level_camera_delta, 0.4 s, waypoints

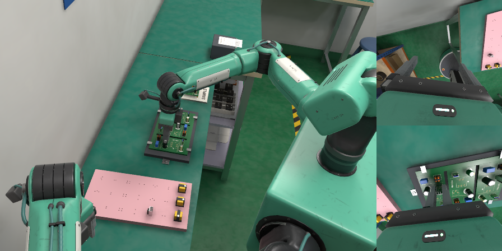R 20 870 948, 0 100 1, 14 -1 99, 15. L -160 691 386, 0 100 0, 49 0 87, 110. Camera 915, 7 65 76, 99 -11 0

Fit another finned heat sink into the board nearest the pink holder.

R500506500500500500485 L500500500500500500500
